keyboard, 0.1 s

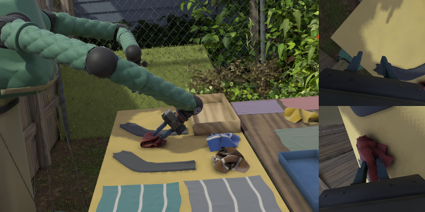R -56 641 1795, -79 61 -7, 61 79 6, 26. L -163 537 2251, 0 100 1, 61 1 -79, 50. Base. Camera 679, -2 27 96, 100 8 0

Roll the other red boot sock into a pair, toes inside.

R> d4 r4 l2 x1
